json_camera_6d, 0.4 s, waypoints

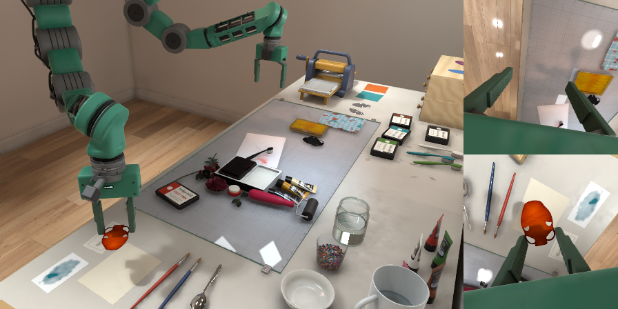R -239 158 809, 0 92 38, -99 5 -11, 52. L 146 -284 1503, -1 88 48, 81 29 -51, 104. Base. Camera 624, 2 -87 -49
{"right": {"position": [-0.239, 0.158, 0.809], "rotation": [0.124, 0.379, -0.917, -0.992, 0.047, -0.115], "gripper": 0.052}, "left": {"position": [0.146, -0.284, 1.503], "rotation": [0.585, -0.382, 0.715, 0.811, 0.292, -0.508], "gripper": 0.104}, "base": [0.000, 0.000, 0.000]}

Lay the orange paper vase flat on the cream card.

{"right": {"position": [-0.241, 0.180, 0.822], "rotation": [0.124, 0.378, -0.917, -0.992, 0.047, -0.115], "gripper": 0.052}, "left": {"position": [0.146, -0.283, 1.502], "rotation": [0.585, -0.382, 0.715, 0.811, 0.292, -0.508], "gripper": 0.104}, "base": [0.000, 0.000, 0.000]}
